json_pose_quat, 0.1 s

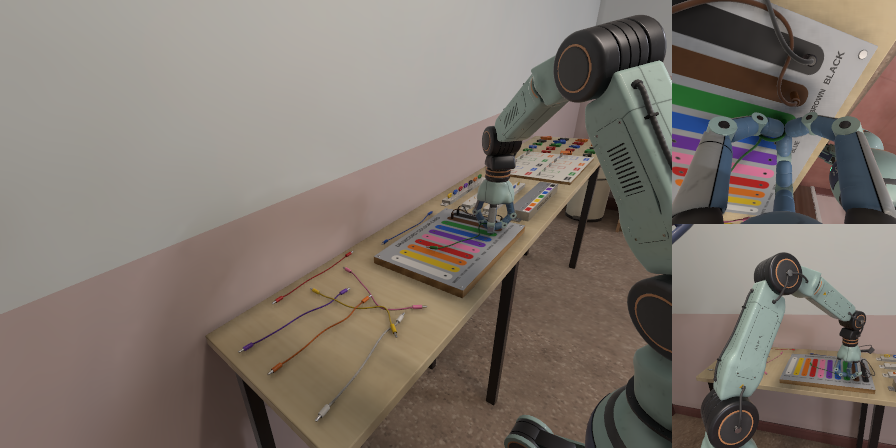R 364 -310 35, 0 0 -100, -97 23 0, 4, tips 0 -9 132, 9 5 132, -9 5 133. Base. Camera 53 584 495, 66 -62 -42, -72 -69 -9
{"arm": {"position": [0.364, -0.310, 0.035], "rotation": [0.000, -0.619, 0.785, 0.002], "gripper": 0.004, "thumb": [0.000, -0.009, 0.132], "index": [0.009, 0.005, 0.132], "middle": [-0.009, 0.005, 0.133]}, "base": [0.000, 0.000, 0.000]}

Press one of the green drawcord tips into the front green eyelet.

{"arm": {"position": [0.363, -0.309, 0.025], "rotation": [0.000, -0.619, 0.785, 0.004], "gripper": 0.000, "thumb": [0.000, -0.006, 0.130], "index": [0.003, 0.002, 0.129], "middle": [-0.002, 0.001, 0.129]}}
